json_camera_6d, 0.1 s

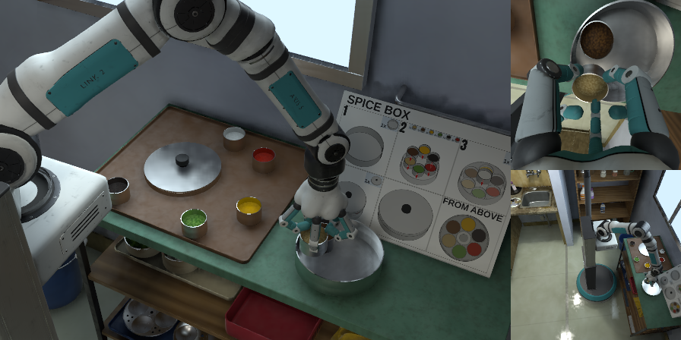R 130 137 1381, 0 76 65, 37 60 -71, 51, tips 0 -43 147, 29 -10 146, 16 22 108, -18 24 147, -26 -8 108. Base. Camera 1101, 0 -76 -65
{"arm": {"position": [0.130, 0.137, 1.381], "rotation": [0.929, -0.240, 0.282, 0.370, 0.604, -0.706], "gripper": 0.051, "thumb": [0.000, -0.043, 0.147], "index": [0.029, -0.010, 0.146], "middle": [0.016, 0.022, 0.108], "ring": [-0.018, 0.024, 0.147], "little": [-0.026, -0.008, 0.108]}, "base": [0.000, 0.000, 0.000]}

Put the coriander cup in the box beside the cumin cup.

{"arm": {"position": [0.130, 0.140, 1.382], "rotation": [0.929, -0.240, 0.282, 0.370, 0.604, -0.706], "gripper": 0.036, "thumb": [0.000, -0.039, 0.146], "index": [0.023, -0.007, 0.144], "middle": [0.016, 0.022, 0.108], "ring": [-0.011, 0.014, 0.143], "little": [-0.026, -0.008, 0.108]}, "base": [0.000, 0.000, 0.000]}
